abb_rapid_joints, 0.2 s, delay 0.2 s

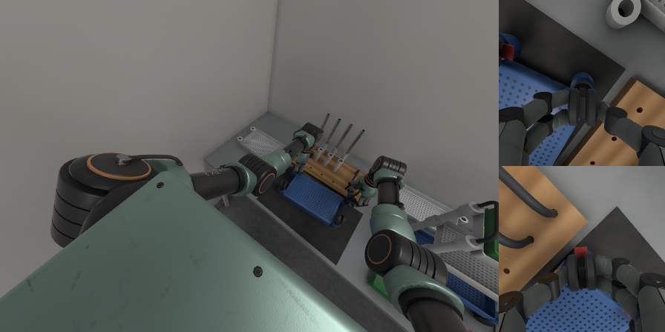R joints 48 -10 35 -7 -83 145, 634 -132 76, 0 0 -100, -73 -69 0, 23, tips 0 -20 145, 12 19 146, -12 20 147. L joints 45 -10 40 -7 -85 -148, 629 140 76, 0 0 -100, 91 42 0, 23, tips 0 21 145, 12 -19 146, -12 -19 146. Torso joints 769. Base. Head 37 55. Camera 112 44 768, 45 35 -82, 61 -79 0
T_ROB_R: MoveAbsJ [47.9,-10.2,35.2,-6.8,-83.5,144.9], vmax, fine, tool0;
T_ROB_R: g_MoveTo 22.8;
T_ROB_R: Set_thumb [0.0,-20.1,145.0];
T_ROB_R: Set_index [11.5,19.5,146.2];
T_ROB_R: Set_middle [-11.5,20.2,146.7];
T_ROB_L: MoveAbsJ [45.5,-9.6,39.7,-6.7,-85.3,-147.9], vmax, fine, tool0;
T_ROB_L: g_MoveTo 22.9;
T_ROB_L: Set_thumb [0.0,20.9,144.8];
T_ROB_L: Set_index [11.5,-19.5,146.2];
T_ROB_L: Set_middle [-11.5,-18.7,146.0];
Set_torso [769.1];
Set_base [0.0,0.0,0.0];
Set_head [37.4,55.0];

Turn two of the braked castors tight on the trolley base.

T_ROB_R: MoveAbsJ [46.7,-10.3,39.0,-7.0,-86.0,159.6], vmax, fine, tool0;
T_ROB_R: g_MoveTo 27.1;
T_ROB_R: Set_thumb [0.0,-23.6,145.1];
T_ROB_R: Set_index [11.5,22.1,146.4];
T_ROB_R: Set_middle [-11.5,22.8,146.9];
T_ROB_L: MoveAbsJ [44.2,-10.0,43.4,-7.0,-87.8,-163.1], vmax, fine, tool0;
T_ROB_L: g_MoveTo 27.3;
T_ROB_L: Set_thumb [0.0,23.9,145.0];
T_ROB_L: Set_index [11.5,-22.6,146.3];
T_ROB_L: Set_middle [-11.5,-21.8,146.1];
Set_base [0.1,-0.1,0.0];
